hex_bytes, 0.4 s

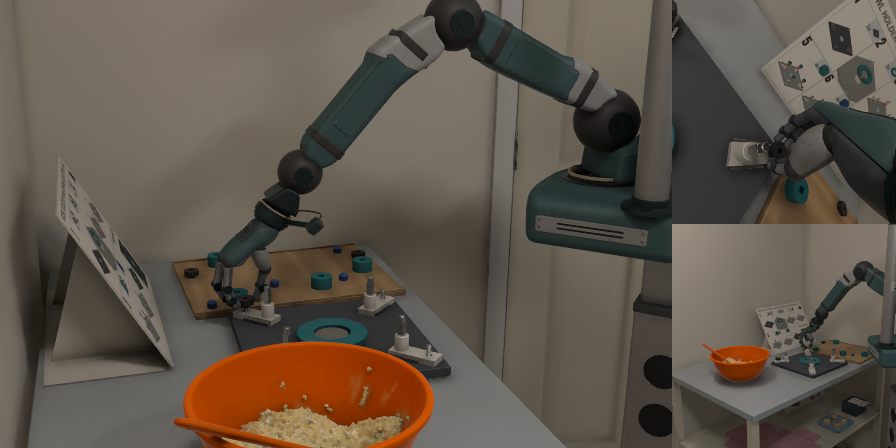R -158 552 1423, 1 99 15, -92 7 -39, 24, tips 15 27 124, 24 65 125, 6 65 125. Base. Camera 606, 0 28 96, 100 0 0

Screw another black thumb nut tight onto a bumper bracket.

806800824800800800EF88088907D27FA7B47E58037BC7EE800800800
